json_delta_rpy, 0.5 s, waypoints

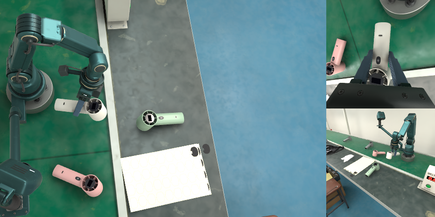R 155 -97 91, -30 -20 -93, 35 89 -30, 38. Camera 193 -513 1260, 18 31 -93, 98 -15 14

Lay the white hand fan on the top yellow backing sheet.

{"arm": {"position": {"x": 83.0, "y": -104.7, "z": -0.9}, "rotation": {"roll": 1.9, "pitch": -5.4, "yaw": 31.6}, "grip": 0.35}}
